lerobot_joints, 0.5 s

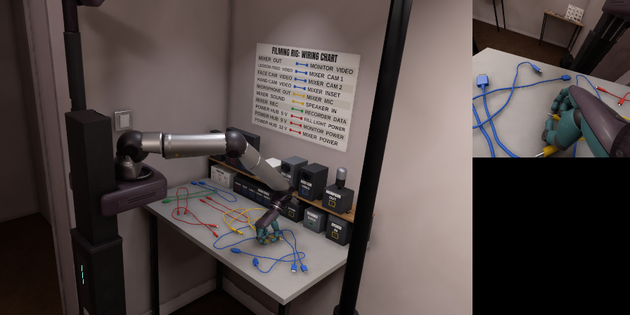R joints 39 88 28 50 130 -89 15, 466 -319 1, -8 -32 -95, -97 25 0, 10, tips 18 29 107, 18 65 108, 6 44 74, -10 40 66, -22 39 60. Torso joints 790. Base. Camera -594 -1186 858, 66 67 -34, 72 -69 5
{"j1.pos": 38.7, "j2.pos": 87.6, "j3.pos": 27.8, "j4.pos": 49.8, "j5.pos": 129.5, "j6.pos": -88.9, "j7.pos": 15.0, "grip.pos": 10, "thumb_x.pos": 17.6, "thumb_y.pos": 29.3, "thumb_z.pos": 106.6, "index_x.pos": 17.6, "index_y.pos": 64.9, "index_z.pos": 108.1, "middle_x.pos": 6.1, "middle_y.pos": 43.7, "middle_z.pos": 73.9, "ring_x.pos": -10.2, "ring_y.pos": 40.3, "ring_z.pos": 66.0, "little_x.pos": -21.7, "little_y.pos": 38.9, "little_z.pos": 59.7, "t1.pos": 789.9, "forward.pos": 0.0, "left.pos": 0.0, "turn_left.pos": 0.0}

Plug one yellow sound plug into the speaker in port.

{"j1.pos": 34.8, "j2.pos": 87.8, "j3.pos": 27.0, "j4.pos": 51.4, "j5.pos": 128.9, "j6.pos": -89.1, "j7.pos": 21.8, "grip.pos": 10, "thumb_x.pos": 17.5, "thumb_y.pos": 29.4, "thumb_z.pos": 106.6, "index_x.pos": 17.4, "index_y.pos": 64.6, "index_z.pos": 107.5, "middle_x.pos": 6.5, "middle_y.pos": 43.2, "middle_z.pos": 73.9, "ring_x.pos": -10.2, "ring_y.pos": 40.4, "ring_z.pos": 66.2, "little_x.pos": -21.4, "little_y.pos": 38.9, "little_z.pos": 59.7, "t1.pos": 789.9, "forward.pos": -0.1, "left.pos": 0.0, "turn_left.pos": 0.0}
